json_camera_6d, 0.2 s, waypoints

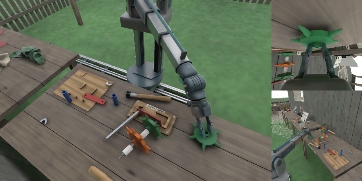R 320 188 671, 29 95 12, 94 -31 16, 29. Base. Camera 1465, -7 -64 -76
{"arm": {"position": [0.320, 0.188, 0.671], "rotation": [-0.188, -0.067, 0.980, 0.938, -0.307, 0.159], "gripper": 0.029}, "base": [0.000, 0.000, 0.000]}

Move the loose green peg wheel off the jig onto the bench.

{"arm": {"position": [0.320, 0.188, 0.671], "rotation": [-0.182, -0.068, 0.981, 0.941, -0.301, 0.154], "gripper": 0.050}, "base": [0.000, 0.000, 0.000]}
